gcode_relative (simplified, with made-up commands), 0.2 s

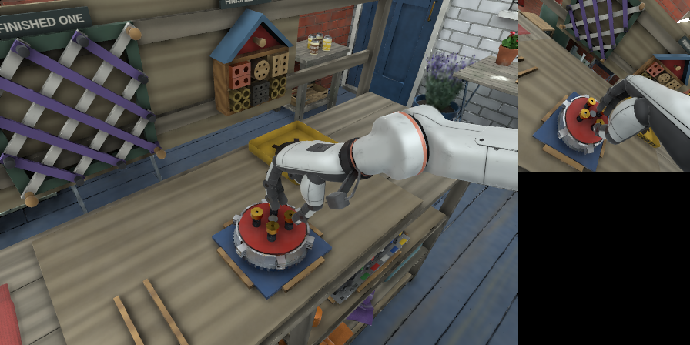R 546 42 153, 14 1 -99, 99 6 14, 30, tips 21 41 177, 34 92 178, 9 92 178, -14 57 93, -31 55 84. Base. Camera 238 390 614, 59 -51 -63, -63 -77 3

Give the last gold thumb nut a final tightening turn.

G91 G1 X-0.2 Y-3.1 Z-0.2 A0.4 B0.0 C6.2 S30.4
